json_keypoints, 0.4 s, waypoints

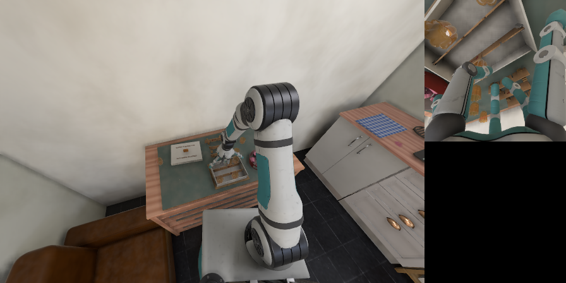R 532 89 102, 13 2 -99, 95 29 13, 28, tips 0 -21 146, 109 -36 133, 13 18 146, -13 18 147, -112 -37 129. Base. Camera 19 185 899, 64 -2 -77, -3 -100 0
{"arm": {"points": [516.4, 86.4, 221.4, 508.9, 82.4, 99.3, 554.3, 96.2, 105.5], "thumb": [0.0, -21.5, 146.3], "index": [109.2, -35.6, 132.6], "middle": [13.0, 17.8, 146.5], "ring": [-13.2, 17.9, 146.6], "little": [-112.1, -36.6, 129.2]}, "base": [0.0, 0.0, 0.000]}

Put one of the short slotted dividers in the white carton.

{"arm": {"points": [663.3, 100.7, 208.9, 648.8, 97.2, 87.4, 695.6, 108.2, 91.0], "thumb": [0.0, -21.6, 146.3], "index": [112.9, -36.7, 128.8], "middle": [13.8, 18.3, 146.8], "ring": [-13.3, 17.8, 146.8], "little": [-112.4, -36.8, 128.9]}, "base": [-0.1, 0.0, 0.000]}
